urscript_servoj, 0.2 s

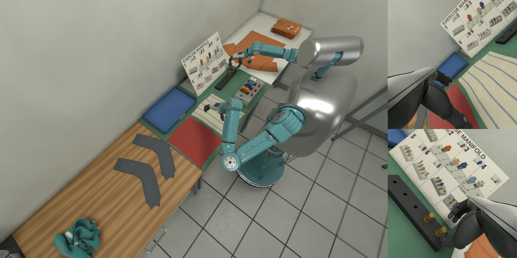R joints 51 46 -45 96 42 -62 28, 596 -272 80, 8 1 -100, 98 17 8, 42, tips 15 18 124, 24 75 125, 6 75 126. L joints 35 55 -24 140 42 -96 52, 425 259 158, 0 0 -100, -100 0 0, 96, tips 15 12 123, 21 -106 124, 4 -106 125. Torso joints 285. Base. Camera 141 807 1064, 31 -37 -87, -78 -62 -1
servoj([0.8938, 0.8053, -0.7808, 1.6764, 0.7251, -1.0810, 0.4862]) # right
rq_move(144) # right
set_thumb([0.015, 0.018, 0.124]) # right
set_index([0.024, 0.075, 0.125]) # right
set_middle([0.006, 0.075, 0.126]) # right
servoj([0.6090, 0.9660, -0.4270, 2.4434, 0.7287, -1.6786, 0.9043]) # left
rq_move(0) # left
set_thumb([0.015, 0.012, 0.123]) # left
set_index([0.021, -0.106, 0.124]) # left
set_middle([0.004, -0.106, 0.125]) # left
set_torso([0.285])
set_base([0.000, 0.000, 0.0000])

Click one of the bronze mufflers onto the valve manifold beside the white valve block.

servoj([0.8827, 0.8010, -0.7837, 1.6660, 0.7164, -1.0649, 0.4843]) # right
rq_move(174) # right
set_thumb([0.015, 0.026, 0.124]) # right
set_index([0.024, 0.067, 0.125]) # right
set_middle([0.006, 0.066, 0.126]) # right
